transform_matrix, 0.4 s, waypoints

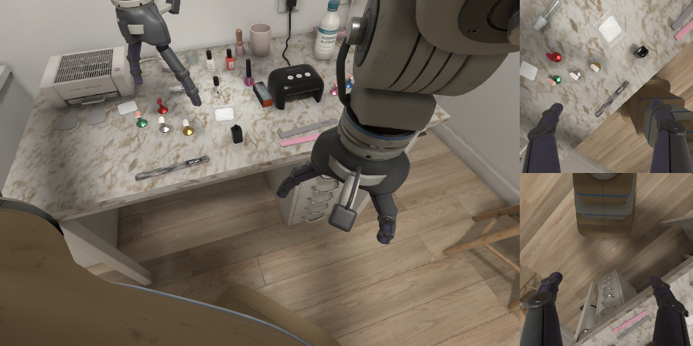R 283 21 164, 0 0 -100, 0 100 0, 126, tips 0 -74 146, 0 74 147. L 384 400 177, 0 0 -100, 0 -100 0, 126, tips 0 75 146, 0 -74 147. Camera 100 37 470, 52 27 -81, 47 -88 0
right matrix: -1.000 0.000 -0.002 0.283 0.000 1.000 -0.001 0.021 0.002 -0.001 -1.000 0.164; gripper: 0.126; thumb: 0.000 -0.074 0.146; index: 0.000 0.074 0.147
left matrix: 1.000 0.000 -0.002 0.384 0.000 -1.000 -0.001 0.400 -0.002 0.001 -1.000 0.177; gripper: 0.126; thumb: 0.000 0.075 0.146; index: 0.000 -0.074 0.147

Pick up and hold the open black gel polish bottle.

right matrix: -1.000 -0.001 -0.001 0.283 -0.001 1.000 -0.001 0.021 0.001 -0.001 -1.000 0.113
left matrix: 1.000 0.000 0.000 0.384 0.000 -1.000 -0.001 0.400 0.000 0.001 -1.000 0.127
